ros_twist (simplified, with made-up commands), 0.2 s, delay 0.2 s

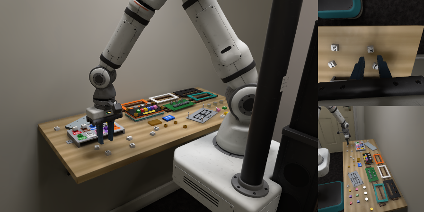R 382 305 57, 1 1 -100, -6 100 1, 28. Camera -328 664 498, 71 -59 -37, -63 -78 3

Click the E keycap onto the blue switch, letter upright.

twist: {linear: {x: -0.003, y: 0.001, z: -0.011}, angular: {x: 0.00, y: 0.00, z: 0.02}}
gripper: {position: 0.028}
